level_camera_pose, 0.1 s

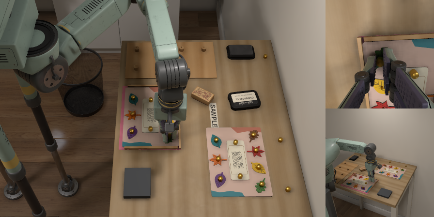R 23 994 685, 0 100 0, -100 0 5, 10. Base. Camera 1016, 0 79 61, 100 0 0
R506748421500600500400500505010 B500500500

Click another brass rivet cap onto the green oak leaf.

R506750421500600500400500505000
